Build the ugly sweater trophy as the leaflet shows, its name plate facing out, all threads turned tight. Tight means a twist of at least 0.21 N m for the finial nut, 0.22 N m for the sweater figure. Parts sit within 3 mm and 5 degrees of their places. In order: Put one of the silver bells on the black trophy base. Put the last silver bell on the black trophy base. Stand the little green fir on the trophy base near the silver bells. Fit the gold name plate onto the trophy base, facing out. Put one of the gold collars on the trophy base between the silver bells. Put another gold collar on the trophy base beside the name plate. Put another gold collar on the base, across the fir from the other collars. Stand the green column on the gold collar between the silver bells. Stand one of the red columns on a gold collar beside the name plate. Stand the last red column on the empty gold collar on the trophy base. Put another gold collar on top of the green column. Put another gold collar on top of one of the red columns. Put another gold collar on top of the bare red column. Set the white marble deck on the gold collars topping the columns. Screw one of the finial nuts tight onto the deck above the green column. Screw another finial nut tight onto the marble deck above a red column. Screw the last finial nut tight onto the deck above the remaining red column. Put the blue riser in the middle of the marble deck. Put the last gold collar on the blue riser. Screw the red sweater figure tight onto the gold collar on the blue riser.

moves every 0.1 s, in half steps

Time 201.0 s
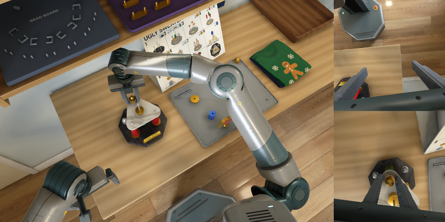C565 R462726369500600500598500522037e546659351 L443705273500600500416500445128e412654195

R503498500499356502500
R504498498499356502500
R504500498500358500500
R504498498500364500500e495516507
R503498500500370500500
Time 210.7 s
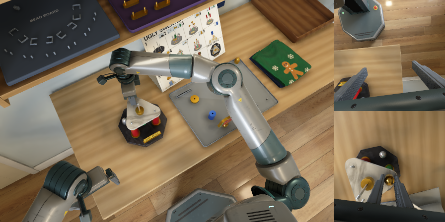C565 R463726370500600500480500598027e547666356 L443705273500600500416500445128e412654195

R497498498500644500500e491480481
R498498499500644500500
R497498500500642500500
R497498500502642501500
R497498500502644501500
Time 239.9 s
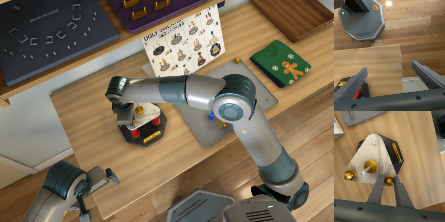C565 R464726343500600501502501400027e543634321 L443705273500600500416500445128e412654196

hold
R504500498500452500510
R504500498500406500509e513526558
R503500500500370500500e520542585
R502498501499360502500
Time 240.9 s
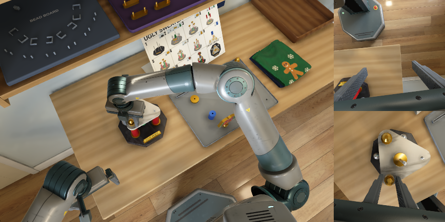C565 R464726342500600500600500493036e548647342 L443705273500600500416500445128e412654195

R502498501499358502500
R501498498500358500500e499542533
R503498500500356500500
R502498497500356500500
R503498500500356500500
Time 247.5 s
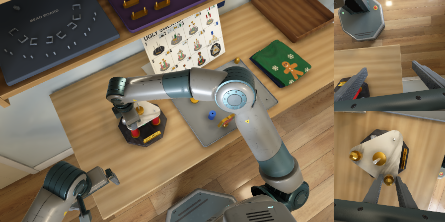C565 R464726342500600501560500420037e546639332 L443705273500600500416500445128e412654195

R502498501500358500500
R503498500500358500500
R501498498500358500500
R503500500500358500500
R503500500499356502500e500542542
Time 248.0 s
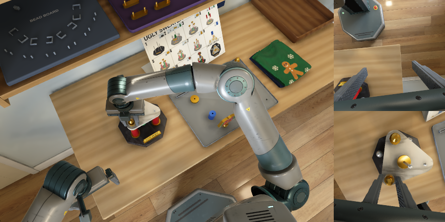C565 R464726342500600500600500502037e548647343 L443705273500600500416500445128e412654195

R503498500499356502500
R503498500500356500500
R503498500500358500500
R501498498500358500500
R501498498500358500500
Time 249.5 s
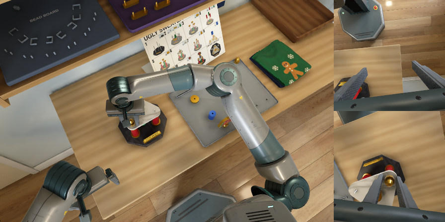C565 R464726342500600500401500485037e546671358 L443705273500600500416500445128e412654195

R504498501500358500500e490526507
R503498500500364500500
R503498500500402500500
hold
hold
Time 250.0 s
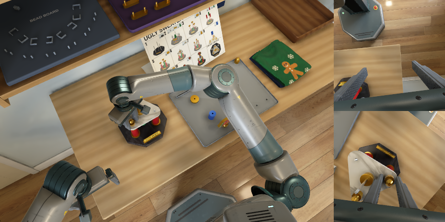C565 R464726343500600500445500417037e545675360 L443705273500600500416500445128e412654195

hold
hold
hold
R504498498500548500463
R504498498500594500500
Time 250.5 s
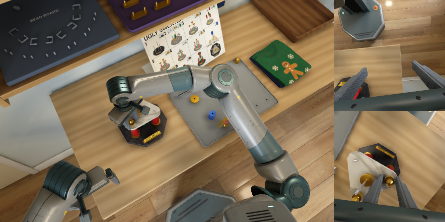C565 R464726342500600500435500424027e545675360 L443705273500600500416500445128e412654195

R504498498500630500500
R503498500500640500500e501472488
R503498500500644500500
R503498500500644500500
R503498500501644498500
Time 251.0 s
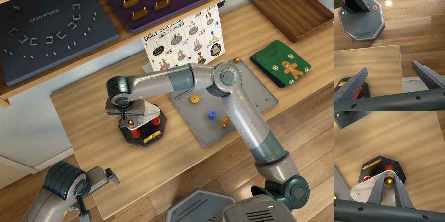C565 R463726342500600500401500516026e547669358 L443705273500600500416500445128e412654195

R503498500501644498500
R503498500500644500500e501466481
R504498501500644500500
R506498499500644500500
R506498499500644500500
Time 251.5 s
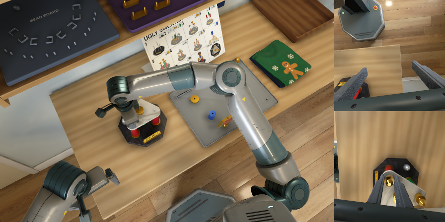C565 R463726343500600500466500594026e548662354 L443706273500600500416500445128e412654195

R506498499498644499500e500464476
R506498499498644499500
R506498499498644499500
R506498499500644497500
R504498498500646500500
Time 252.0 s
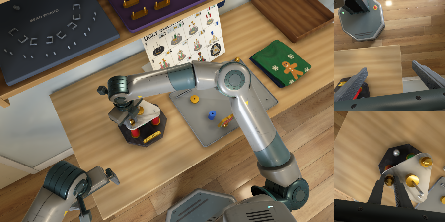C565 R463726343499600499566501575025e549654349 L443705273500600500416500445128e412654196

R504498498500646500500
R504498498500644500500e493458458
R504498498500644500500
R504498498500644500500
R504498498500644500500
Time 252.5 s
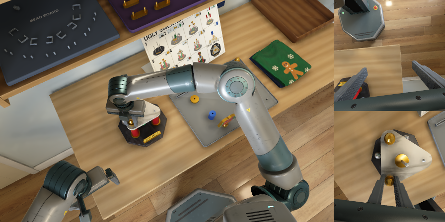C565 R463726343499600500598501479025e549645341 L443705273500600500416500445128e412654195

R504498498500644500500
R504498498500636500500
R504498498500596500500
R504498498500552500500
hold
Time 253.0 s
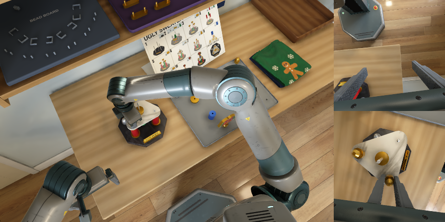C565 R463726343499600501558501418025e547639332 L443705273500600500416500445128e412654196

hold
hold
hold
R504498498498538499500
R504498498498572499500
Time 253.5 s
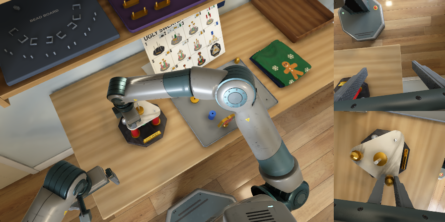C565 R463726343499600500547501412025e547639332 L443705273500600500416500445128e412654195

R504498498500570500500e484488467
R504498498500542500500
hold
hold
hold
hold
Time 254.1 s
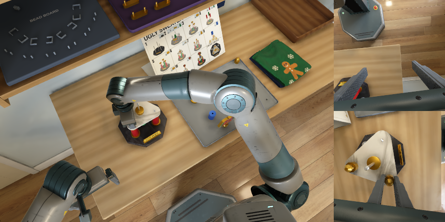C565 R463726343500600501523501403025e545636327 L443705273500600500416500445128e412654196

R504498498500450500511
R504498498500404500500
R504498501500368500500
R503498502500360500500
R502498501500358500500
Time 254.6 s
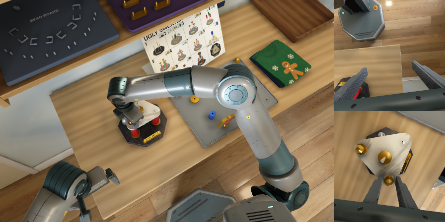C565 R464726342500600500570500428036e548641335 L443705273500600500416500445128e412654196

R501498498500358500500
R500498500500358500500e500542544
R501498498500356500500
R503498500500356500500
R503498500500356500500
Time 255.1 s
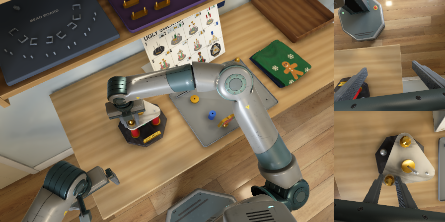C565 R463726342500600500594500535036e548649345 L443705273500600500416500445128e412654195

R503498500499358502500
R503498500499358502500e495542531
R503498500500358500500
R504498498500358500500
R502498497500358500500
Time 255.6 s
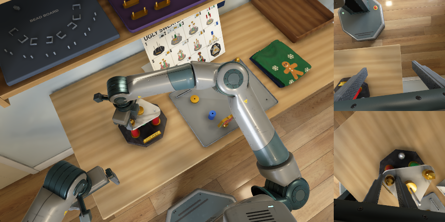C565 R463726342500600500516500599036e548658352 L443705273500600500416500445128e412654195

R503500500500356500500
R503500500500356500500e492538519
R503498500500356500500
R504498498500358500500
R504498498500358500500
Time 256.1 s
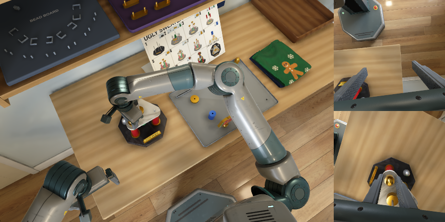C565 R463726342500600500422500562036e547666356 L443705273500600500416500445128e412654195

R503498500500358500500e492532511
R503498500500356500500
R504498501500356500500
R503500500500356500500
R504500501500356500500
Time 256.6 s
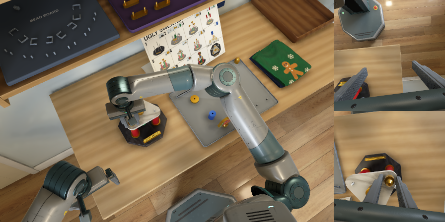C565 R464726342500600500407500462036e546673359 L443705273500600500416500445128e412654195

R503500500500364500500e489524505
R503498500500404500500
R504498498500450500500
R504498498
hold
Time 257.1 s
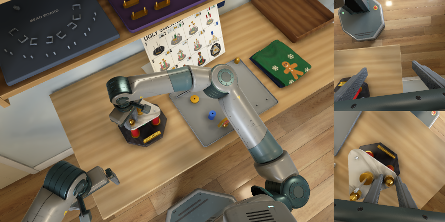C565 R464726342500600500448500415036e545676360 L443705273500600500416500445128e412654195

hold
hold
R503498500500548500464
R503498500500594500500
R503498500500630500500
R503498500500640500500
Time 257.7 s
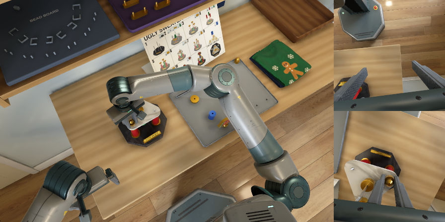C565 R464726342500600500418500443025e546674359 L443705273500600500416500445128e412654195

R503498500500644500500e499472487
R503498500500646500500
R503498500500646500500
R503498500500646500500
R504498501500644500500e502468484
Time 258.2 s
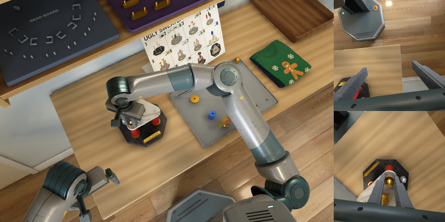C565 R463726342500600500406500535025e547668357 L443705273500600500416500445128e412654195

R504498501500644500500
R506498499500644500500
R506498499500646500500
R506498499498644499500e500464476
R506498499498644499500
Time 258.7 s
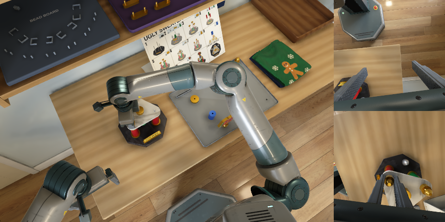C565 R463726343500600500496500600025e548660353 L443706273500600500416500445128e412654195

R506498499500644500500
R507498497500646500500
R507498497500646500500
R505498496500644500500e495460465
R505498496500644500500
